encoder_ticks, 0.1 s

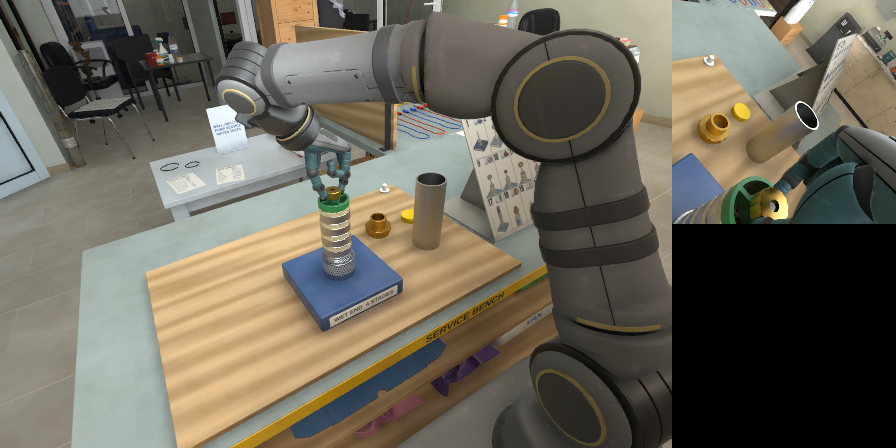R joints 7 19 40 81 -45 101 116, 460 68 1001, 0 0 -100, 9 -100 0, 11, tips 13 23 104, 13 56 105, 5 37 53. Torso joints 429. Base. Camera 7 295 1273, 74 -37 -56, -49 -87 -7
2127,2266,2503,2972,1534,3200,3368,11,13,23,104,13,56,105,5,37,53,429,0,0,2048

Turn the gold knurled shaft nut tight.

2134,2254,2507,2985,1533,3182,3345,9,12,23,104,14,56,105,6,37,53,429,0,0,2048
